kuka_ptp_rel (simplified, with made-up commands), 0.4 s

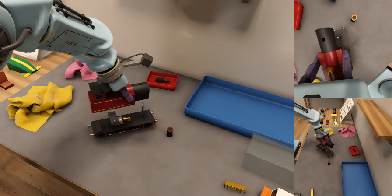R joints 43 17 50 113 -60 55 -119, 529 -71 128, 31 -30 -90, -68 -74 1, 55. Torso joints 357. Base. Camera 56 -373 563, 70 36 -62, 47 -88 2

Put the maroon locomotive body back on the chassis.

PTP_REL {A1 2.14, A2 -1.15, A3 -0.04, A4 1.86, A5 1.29, A6 -2.35, A7 -0.73}
GRIP(44.7)
